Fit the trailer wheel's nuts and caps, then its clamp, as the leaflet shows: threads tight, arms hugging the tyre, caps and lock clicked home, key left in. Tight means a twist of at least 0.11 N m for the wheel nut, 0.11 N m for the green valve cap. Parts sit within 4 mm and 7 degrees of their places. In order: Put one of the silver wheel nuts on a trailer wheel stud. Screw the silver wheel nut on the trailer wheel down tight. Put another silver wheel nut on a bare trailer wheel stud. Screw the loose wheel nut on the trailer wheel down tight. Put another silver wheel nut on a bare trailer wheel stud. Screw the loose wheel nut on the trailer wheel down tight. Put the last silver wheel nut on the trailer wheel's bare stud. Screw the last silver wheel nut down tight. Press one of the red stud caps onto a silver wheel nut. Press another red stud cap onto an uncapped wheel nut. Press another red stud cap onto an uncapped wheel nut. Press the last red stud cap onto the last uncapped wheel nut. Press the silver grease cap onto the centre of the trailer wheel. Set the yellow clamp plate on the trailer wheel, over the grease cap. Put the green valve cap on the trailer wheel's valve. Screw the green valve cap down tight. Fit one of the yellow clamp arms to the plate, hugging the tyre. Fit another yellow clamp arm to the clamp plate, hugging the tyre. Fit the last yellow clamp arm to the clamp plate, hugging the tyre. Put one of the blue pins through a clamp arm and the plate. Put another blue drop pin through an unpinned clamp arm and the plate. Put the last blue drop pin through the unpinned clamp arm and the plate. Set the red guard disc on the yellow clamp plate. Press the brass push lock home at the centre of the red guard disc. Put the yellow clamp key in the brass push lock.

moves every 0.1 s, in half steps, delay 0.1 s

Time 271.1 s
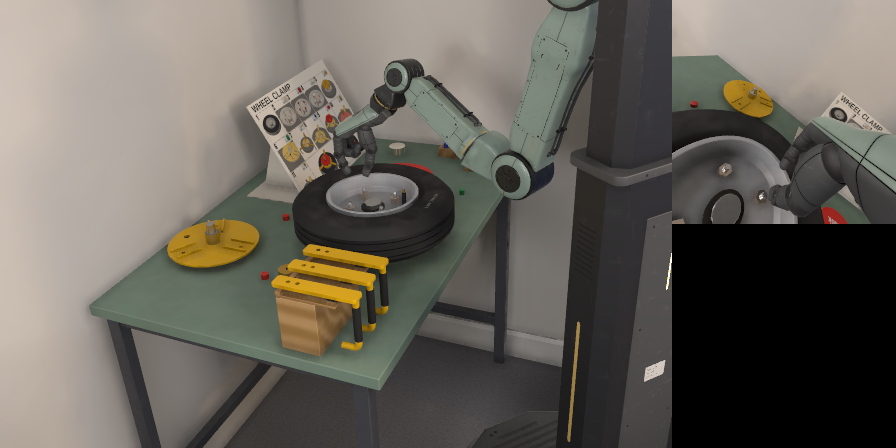C528 R495682664500600501410500543015t519532649i520580651m508553589r487549579e578661599

R407496537500502500500
R405502538501502502500
R407508537
R409520537501502502500
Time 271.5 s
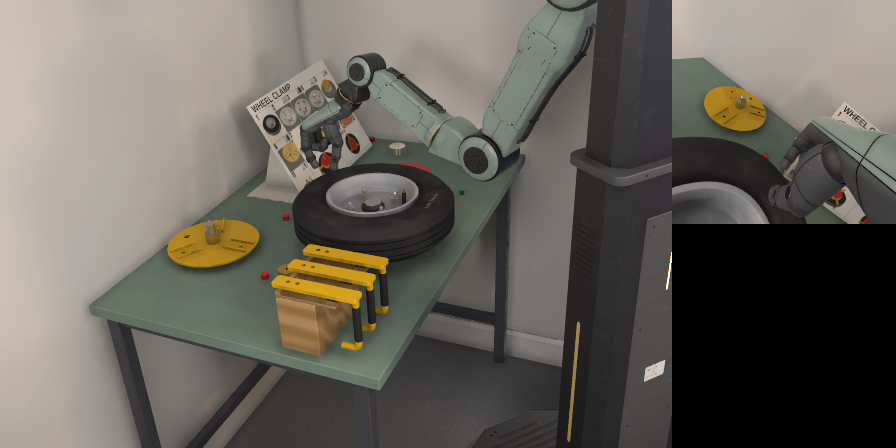C528 R474681672501600499410501544016t519532649i520580651m508553589r487549579e563653610

R413536535503504501500
R424552530
R439562526502502504500
R454570520502502504500
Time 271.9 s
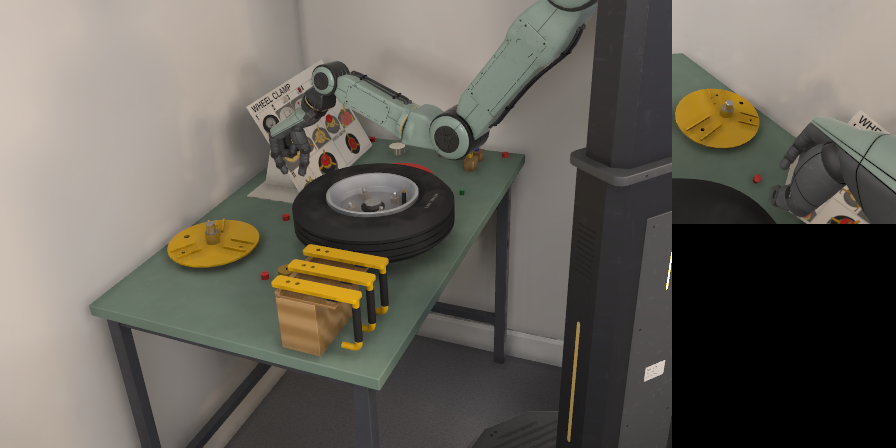C528 R454690680502600499411502546016t519532649i520580651m508553589r487549579e548642619

R469576513
R482572508503502503500
R491560504
R498546501
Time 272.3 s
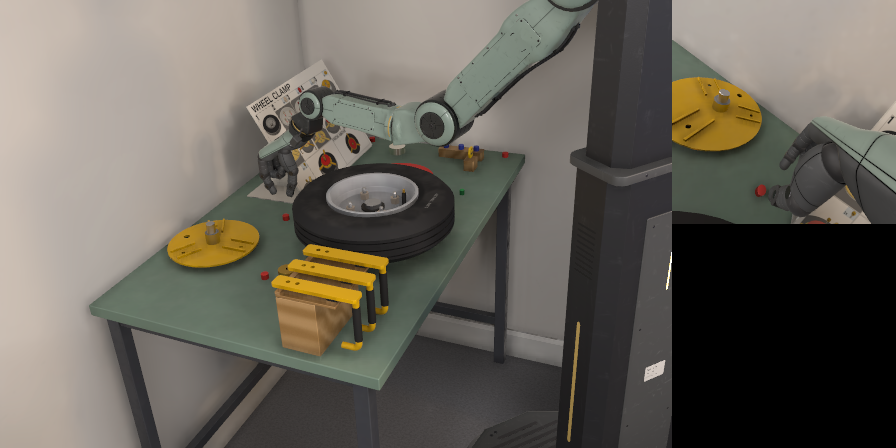C528 R447703683501600499411501547016t519532649i520580651m508553589r487549579e544638621

R502534499
R502520499
hold
R500502500
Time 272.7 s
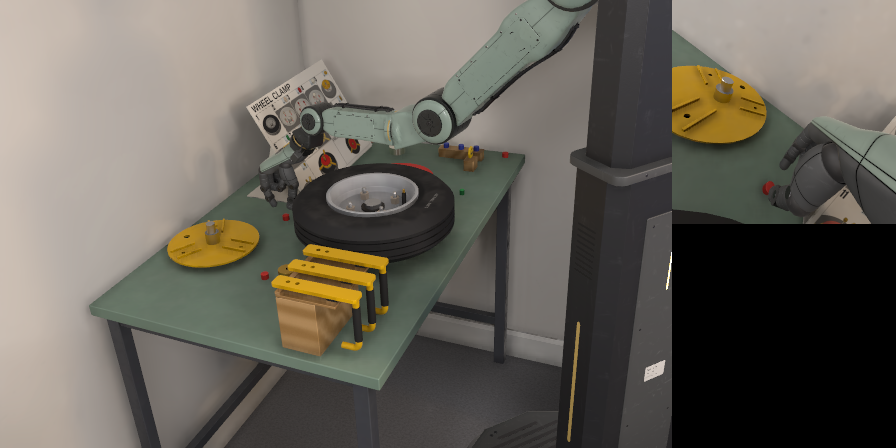C528 R447711683500600500412500547016t519532649i520580651m508553589r487549579e543638621

hold
hold
R505510502
R510520502498502501500
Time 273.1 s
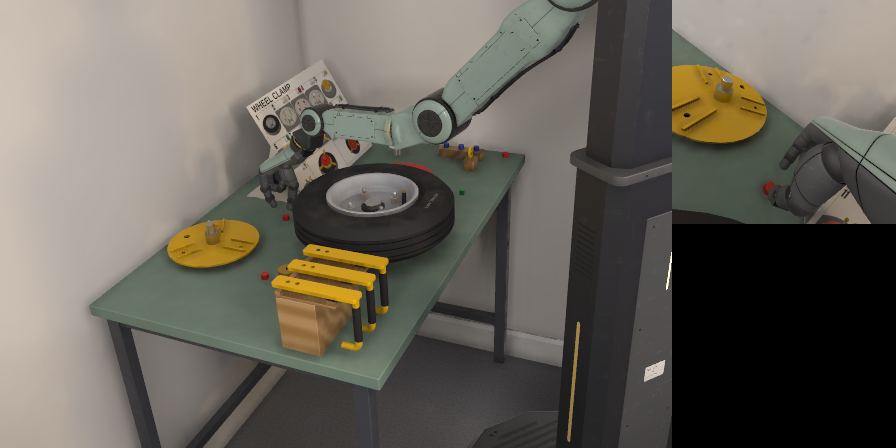C528 R447711683500600500412500547016t519532649i520580651m508553589r487549579e543638621

R509524501
R506522498500500500500
R503516497
R500514496t500504500i501496500
